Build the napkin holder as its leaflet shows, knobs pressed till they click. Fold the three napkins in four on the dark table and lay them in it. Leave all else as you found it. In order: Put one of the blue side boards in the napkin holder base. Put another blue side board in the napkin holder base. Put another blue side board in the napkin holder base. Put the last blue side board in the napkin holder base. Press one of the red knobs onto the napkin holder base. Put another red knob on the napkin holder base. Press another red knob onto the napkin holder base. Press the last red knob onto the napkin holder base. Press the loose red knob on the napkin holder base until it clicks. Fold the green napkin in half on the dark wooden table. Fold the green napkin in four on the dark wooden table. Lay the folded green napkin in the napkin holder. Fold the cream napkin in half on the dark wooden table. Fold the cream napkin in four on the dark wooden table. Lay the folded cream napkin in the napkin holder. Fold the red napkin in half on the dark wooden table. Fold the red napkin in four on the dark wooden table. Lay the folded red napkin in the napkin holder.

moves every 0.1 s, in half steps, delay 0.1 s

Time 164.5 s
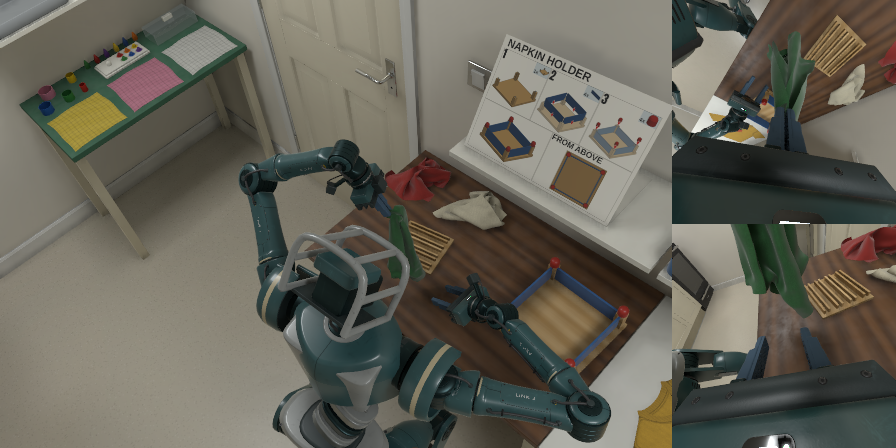C552 R515867469437547561571504570046e582832367 L486808497540591488528500596002e402795525

hold
hold
hold
hold
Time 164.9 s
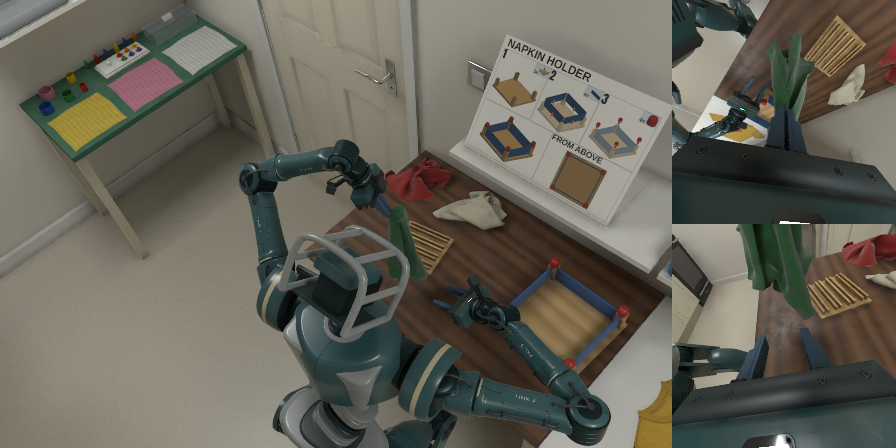C552 R516867468437547562570500571046e581832366 L486808497540591488528500596002e402795525

hold
hold
hold
hold
hold
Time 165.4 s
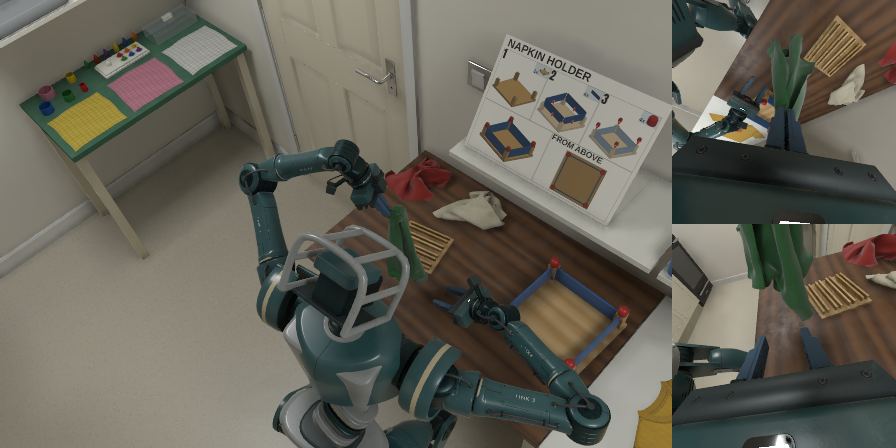C552 R516867468437547562570501571046e581832366 L486808497540591488528500596002e402795525

hold
hold
hold
hold
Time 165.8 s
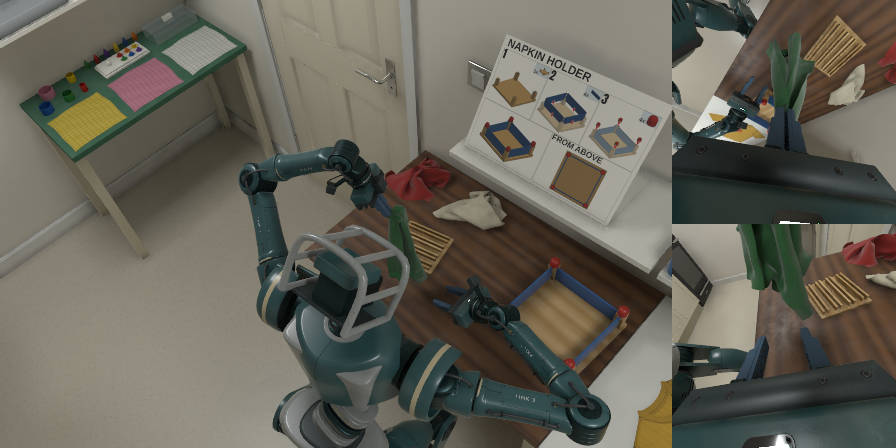C552 R516867468437547562570501571046e581832366 L486808497540591488528500596002e402795525

hold
hold
hold
hold
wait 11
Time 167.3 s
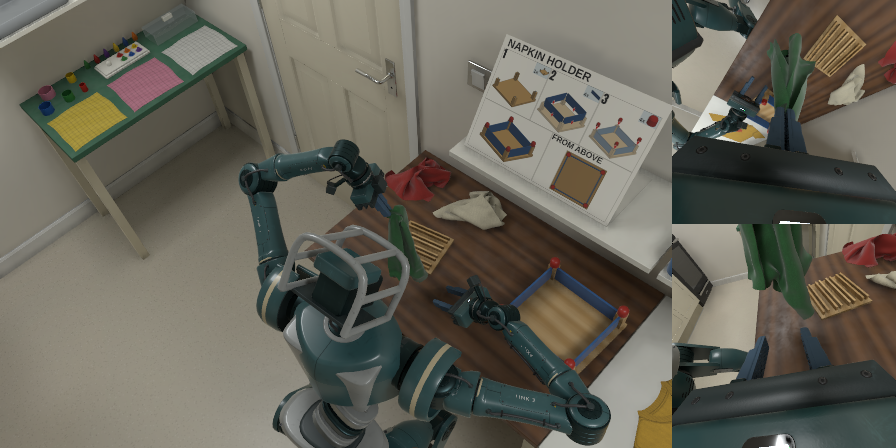C552 R516867468437547562570501571046e581832366 L486808497540591488528500596002e402795525

hold
hold
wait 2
R500500502 L500500500500502500500
R500500504502498500500 L500500500500504500500
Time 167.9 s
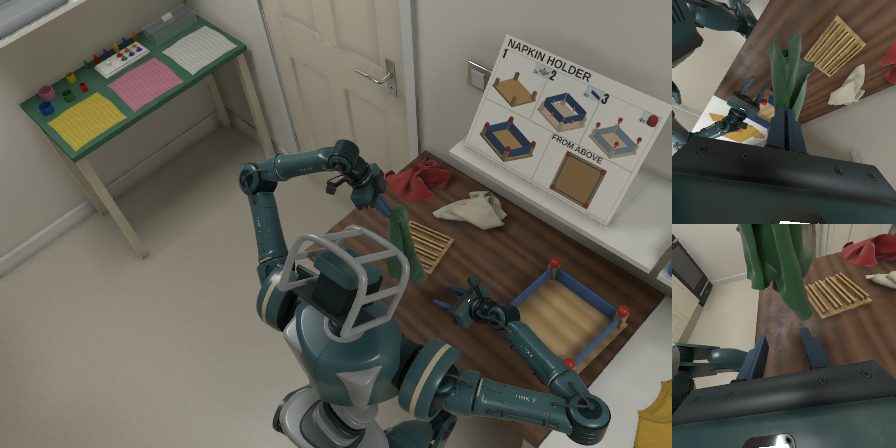C552 R516867468437547562570501571046e581832366 L486808497540591488528500596002e402795525

R500498504 L500500500500508500500
R499498506500496502500 L498500500498510500500
R499496508500494502500 L498500500498512500500
R499496512500494502500 L498500502500514500500
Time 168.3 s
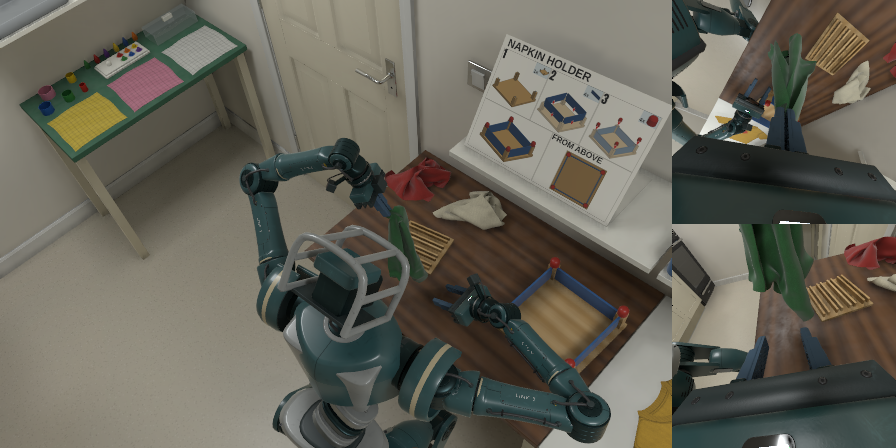C552 R516867470435546560568500573046e582832367 L486808497539591485534500594002e403796526

R499496512502492502500 L498500500500518500500
R499496514502492502500 L498500500500522500500
R498494516502492504500 L496500502500524500500
R498494516502490504500 L496500502500526500500
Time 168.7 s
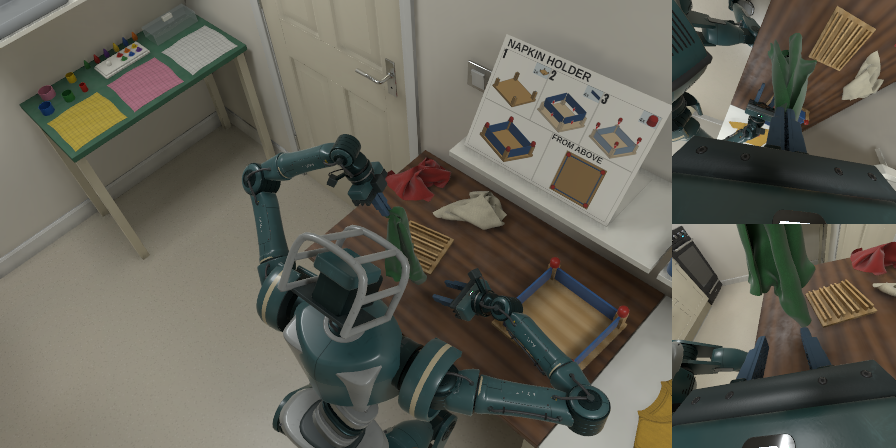C552 R516866473431545557564500577046e583833371 L486808497537591480547500588002e404798527

R498494518502488504500 L496500502500526500500
R498494518502490504500 L496500502500526500500
R498494518502490504500e505500528 L496500502500526500500
R500494516502490504500 L496500502500526500500
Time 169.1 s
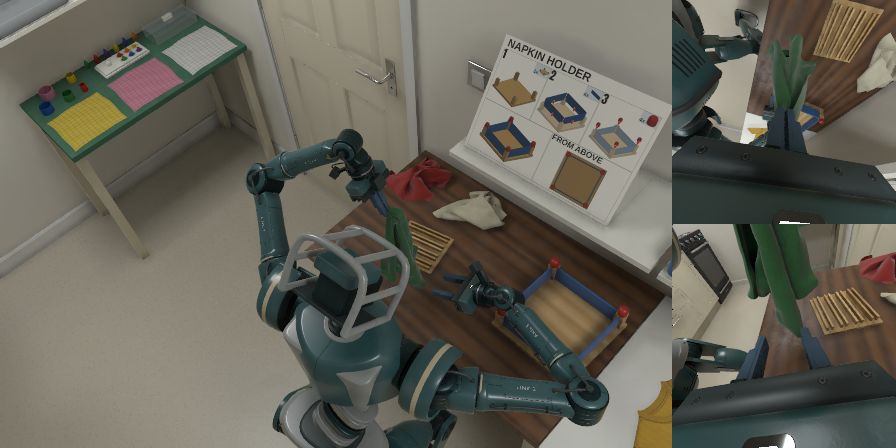C552 R515865476426542552558501582046e584835377 L485808498533591473563500577002e406800528

R500494516502490504500 L496500500500526500500
R498494516502490504500 L496500502500526500500
R498492518502490502500 L496500502500526500500
R498494518502490502500 L496502502500526500500
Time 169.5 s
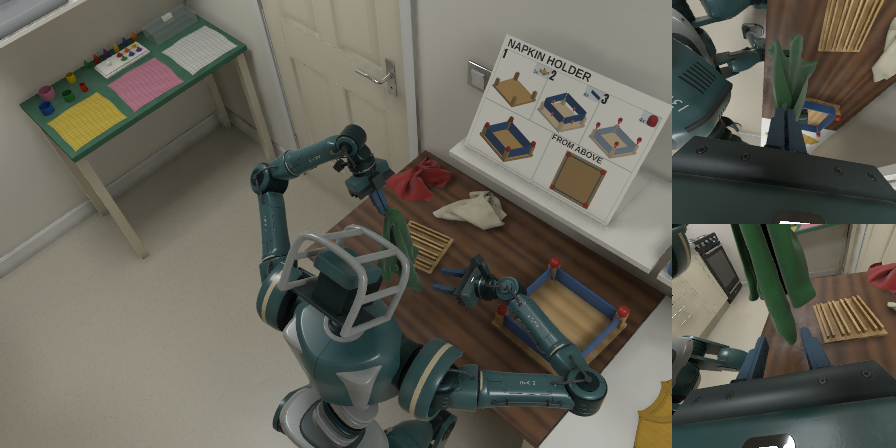C552 R515863480421539547551501586046e585835383 L484808498527591468577500564002e408801529

R500494518502490504500 L496500502500526500500
R500494518502490504500 L494500503500526500500
R498492516502490504500 L494500503500526500500e512502501
R498492516502490504500 L494500503500526500500
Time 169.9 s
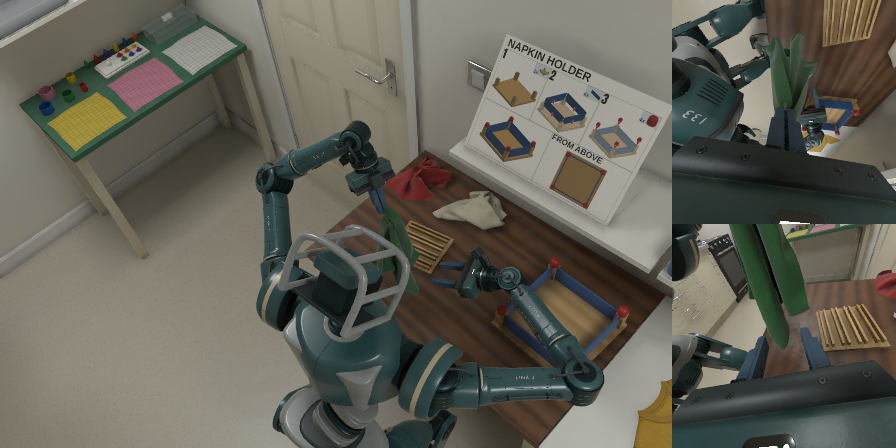C552 R514862484416536541544501590046e585837389 L483808499520591463588500547002e411803530

R498494516502490504500 L496500502500526500500
R498494516502490504500 L496500504500524500500
R500494516502492504500 L496500504500522500500e506492497
R499496514502492502500 L496500502500520500500e499484494
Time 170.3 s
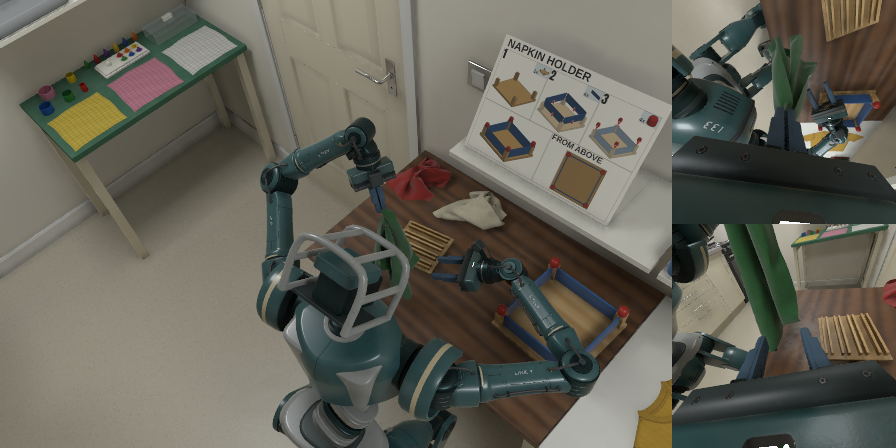C552 R514860487412533535537500593046e584839395 L482808500513591460595499530002e414803530

R499496510502494502500 L496500500500518500500
R499496508500494502500 L496500502500514500500
R501498508500496502500 L498500502500512500500e504496498
R499498506500496500500 L498500502500508500500
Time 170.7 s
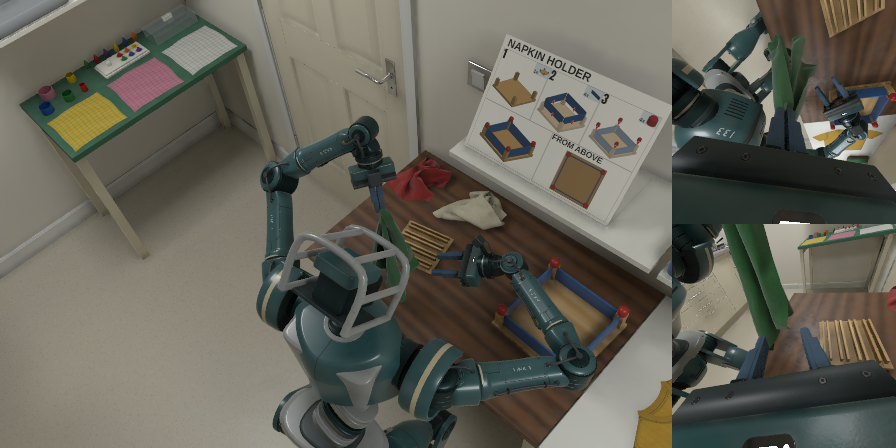C552 R514859489411532532533500594046e584840399 L481808500509591459598499519002e415802530

R500498504500498500500 L498500500500506500500e496492496
Le493488495
hold
hold
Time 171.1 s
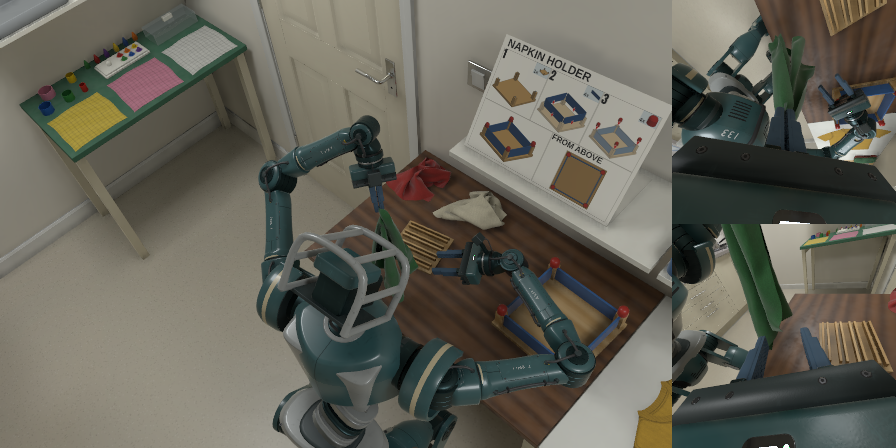C552 R514859490410531530532500595046e584840401 L481808500507591458599499515002e415800529

hold
hold
hold
hold
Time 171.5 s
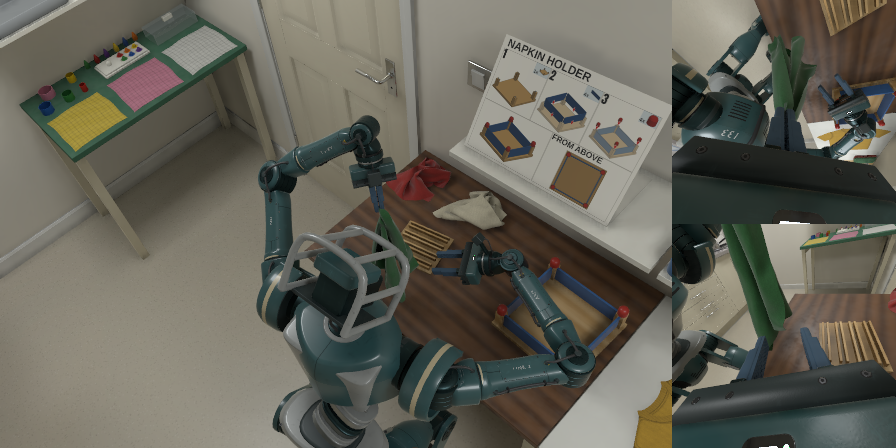C552 R514859490410531530532500595046e584840401 L481808500507591458599499515002e414800529

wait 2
R496502502500496500497
R492502503500490500495
R488504505500484502500
R484504506500478502500
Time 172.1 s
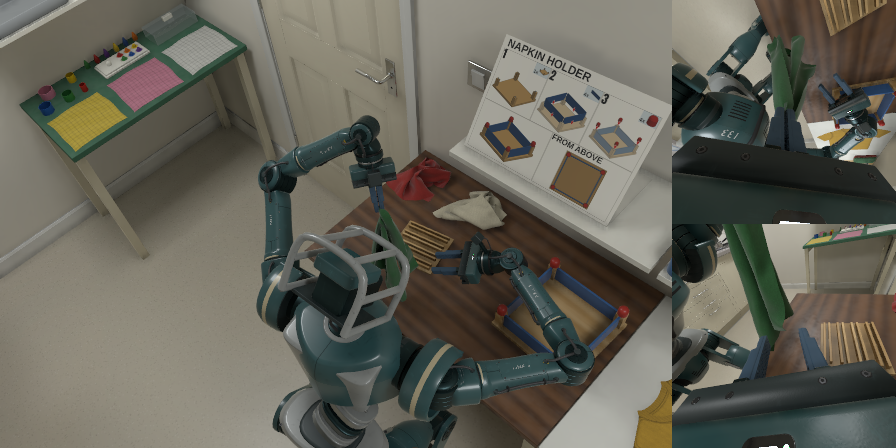C552 R513859491409531527529500596041e583841403 L481808500507591458599499515002e414800529

R481506508500470500500
R477506508502468500500
R477506508500472500500
R477506506500478500500e482498546
